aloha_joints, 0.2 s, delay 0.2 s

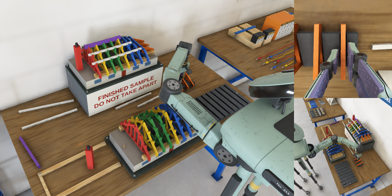R joints -13 99 91 69 81 92 123, 806 -238 45, 0 0 -100, 0 100 0, 15. Torso joints 614. Base. Camera -60 701 1062, 57 -46 -68, -58 -81 7
[-0.221, 1.735, 1.591, 1.211, 1.409, 1.611, 2.155, 0.13, 0.614, 0.000, 0.000, 0.000]

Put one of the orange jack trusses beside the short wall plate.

[-0.220, 1.736, 1.591, 1.210, 1.409, 1.611, 2.155, 0.00, 0.614, 0.000, 0.000, 0.000]
